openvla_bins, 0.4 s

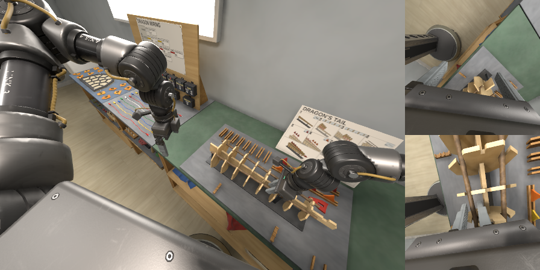R 286 223 567, -24 51 82, 61 -58 54, 22. L -124 24 528, 0 68 74, 19 -72 66, 110. Base. Camera 728, 0 -68 -74

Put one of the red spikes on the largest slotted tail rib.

128 123 123 128 128 128 51 128 128 128 128 128 128 255 128 128 128
